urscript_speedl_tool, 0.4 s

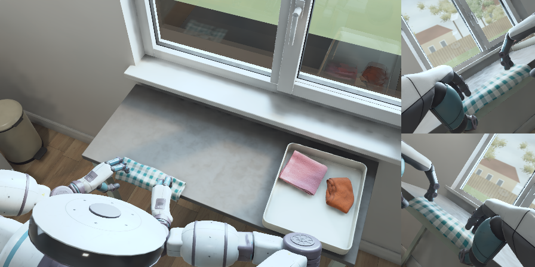R -189 1296 700, 4 82 57, 10 -57 81, 50, tips 21 23 153, 30 94 155, 6 93 154. L -365 1295 777, 40 82 40, -51 57 -65, 50, tips 21 -23 153, 30 -93 154, 5 -93 155. Base. Camera 1315, -3 80 60, 100 4 0

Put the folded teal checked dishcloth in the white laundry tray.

speedl(in_tool([0.003, -0.009, 0.029, -0.64, -0.01, 0.18]), a=5) # right
rq_move(150) # right
set_thumb([0.000, 0.002, 0.000]) # right
set_index([0.000, -0.004, 0.000]) # right
set_middle([0.000, -0.002, 0.000]) # right
speedl(in_tool([0.000, 0.008, 0.028, 0.65, 0.04, -0.08]), a=5) # left
rq_move(150) # left
set_thumb([0.000, -0.004, 0.000]) # left
set_index([0.000, 0.002, 0.000]) # left
set_middle([0.001, 0.005, -0.001]) # left
set_base([0.000, 0.000, 0.000])
